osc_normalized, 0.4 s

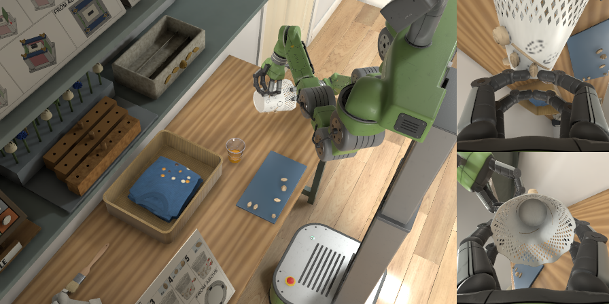R 437 -246 161, 57 81 14, 63 -32 -71, 112, tips 19 -64 147, 18 64 147, -18 64 147, -18 -62 147. L 498 -151 230, 20 28 -94, -87 49 -4, 9, tips 19 13 130, 18 -12 130, -18 -7 131, -18 7 131. Base. Camera -22 1138 1606, 28 -55 -78, -87 -49 3

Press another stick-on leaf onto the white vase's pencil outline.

[-0.003, 0.001, 0.002, 0.000, 0.000, 0.000, -0.54, 0.000, 0.000, 0.000, 0.000, 0.000, 0.000, 0.000, 0.000, 0.000, 0.000, 0.000, 0.000, -0.004, 0.000, 0.022, 0.000, 0.000, 0.000, 1.00, 0.000, -0.039, -0.032, 0.000, 0.054, -0.040, 0.000, 0.070, -0.042, 0.000, -0.070, -0.042, 0.000, 0.000, 0.000]
